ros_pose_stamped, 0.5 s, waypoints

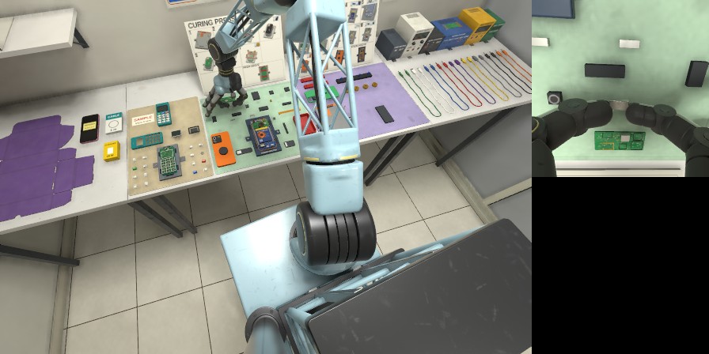R 782 19 30, -1 4 -100, 13 99 4, 12, tips 0 -20 158, 30 111 167, 0 15 160, -30 113 167. Base. Camera -1 178 831, 42 -18 -89, -39 -92 0
pose: {position: {x: 0.7819, y: 0.0191, z: 0.0302}, orientation: {x: -0.063, y: -0.998, z: -0.021, w: 0.006}}
gripper: {position: 0.0122}
thumb: {thumb_x: 0.0000, thumb_y: -0.0201, thumb_z: 0.1585}
index: {index_x: 0.0303, index_y: 0.1109, index_z: 0.1669}
middle: {middle_x: 0.0000, middle_y: 0.0154, middle_z: 0.1604}
ring: {ring_x: -0.0303, ring_y: 0.1128, ring_z: 0.1669}
base: {forward: 0.0000, left: 0.0000, turn_left: 0.000}

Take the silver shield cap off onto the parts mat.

pose: {position: {x: 0.7913, y: 0.0259, z: 0.0028}, orientation: {x: -0.062, y: -0.998, z: -0.027, w: 0.001}}
gripper: {position: 0.0000}
thumb: {thumb_x: 0.0000, thumb_y: -0.0174, thumb_z: 0.1572}
index: {index_x: 0.0303, index_y: 0.1110, index_z: 0.1668}
middle: {middle_x: 0.0000, middle_y: 0.0114, middle_z: 0.1593}
ring: {ring_x: -0.0303, ring_y: 0.1175, ring_z: 0.1630}
base: {forward: -0.0001, left: 0.0000, turn_left: 0.000}
